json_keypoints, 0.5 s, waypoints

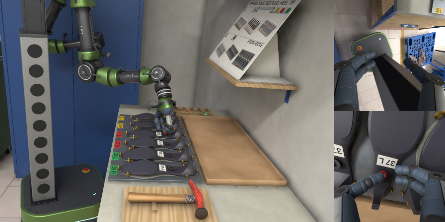R 347 -566 828, 0 0 -100, 0 100 0, 19, tips 0 -18 128, 12 18 131, -12 18 131. L 196 26 932, -3 -42 -91, -43 -81 39, 58, tips 0 39 146, 12 -37 147, -12 -37 147. Base. Camera -158 -1576 1321, 43 84 -33, 90 -42 9
{"right": {"points": [346.7, -566.0, 948.5, 347.2, -585.6, 828.5, 347.2, -546.9, 828.5], "thumb": [0.0, -17.9, 128.0], "index": [11.5, 18.2, 131.0], "middle": [-11.5, 17.7, 130.7]}, "left": {"points": [199.7, 77.2, 1041.0, 179.6, -5.5, 947.7, 213.2, 58.4, 916.9], "thumb": [0.0, 38.6, 145.8], "index": [11.5, -37.0, 146.9], "middle": [-11.5, -37.0, 146.6]}, "base": [0.0, 0.0, 0.000]}

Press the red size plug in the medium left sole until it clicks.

{"right": {"points": [346.2, -565.4, 939.9, 346.5, -585.3, 819.8, 346.4, -544.5, 820.0], "thumb": [0.0, -19.5, 130.3], "index": [11.5, 18.1, 131.1], "middle": [-11.5, 17.5, 130.6]}, "left": {"points": [199.8, 77.2, 1040.9, 179.7, -5.4, 947.7, 213.1, 58.2, 916.8], "thumb": [0.0, 38.5, 145.8], "index": [11.5, -37.5, 146.9], "middle": [-11.5, -36.5, 146.5]}, "base": [0.1, 0.2, 0.000]}
